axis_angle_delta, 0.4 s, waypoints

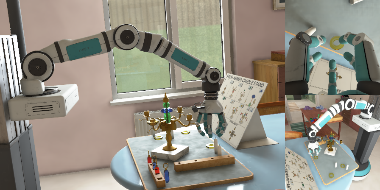R 739 134 88, -5 -4 -100, 35 93 -6, 58, tips 0 -37 147, 35 -11 147, 22 30 147, -22 30 147, -34 -11 147. Base. Camera 434 -1369 543, 1 99 -17, 100 -3 -9

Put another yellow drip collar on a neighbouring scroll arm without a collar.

position: -0.2 1.6 -5.4; rotation: 0.48 -0.42 0.77 6.0; thumb: 0.0 0.1 0.0; index: -0.1 0.0 0.0; middle: 0.0 0.0 0.0; ring: 0.1 0.0 0.0; little: 0.0 0.0 0.0
base: 0.0 0.0 0.0
